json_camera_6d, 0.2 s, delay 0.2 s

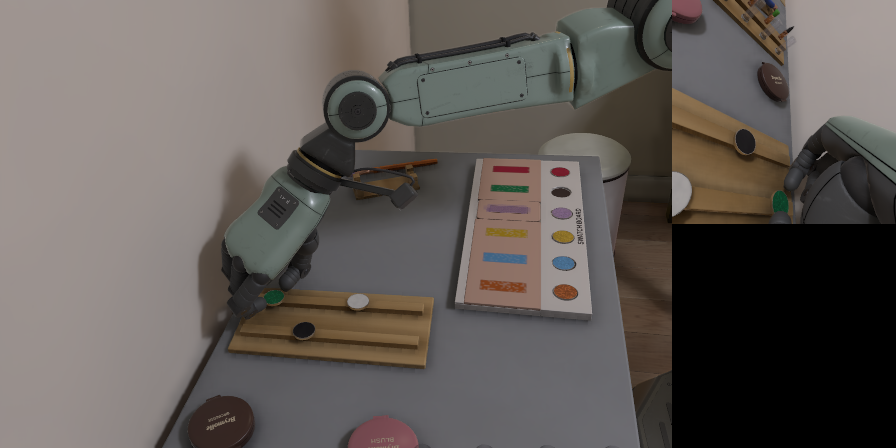R -82 91 806, -15 65 74, -67 48 -56, 13, tips 23 33 129, 23 79 131, 8 52 89, -13 48 79. Base. Camera 548, -11 -81 -58
{"arm": {"position": [-0.082, 0.091, 0.806], "rotation": [0.724, 0.584, -0.367, -0.674, 0.485, -0.557], "gripper": 0.013, "thumb": [0.023, 0.033, 0.129], "index": [0.023, 0.079, 0.131], "middle": [0.008, 0.052, 0.089], "ring": [-0.013, 0.048, 0.079]}, "base": [0.000, 0.000, 0.000]}

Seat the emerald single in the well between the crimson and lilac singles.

{"arm": {"position": [-0.081, 0.091, 0.807], "rotation": [0.724, 0.584, -0.367, -0.674, 0.485, -0.557], "gripper": 0.006, "thumb": [0.023, 0.038, 0.129], "index": [0.024, 0.073, 0.131], "middle": [0.008, 0.052, 0.089], "ring": [-0.013, 0.048, 0.079]}, "base": [0.000, 0.000, 0.000]}
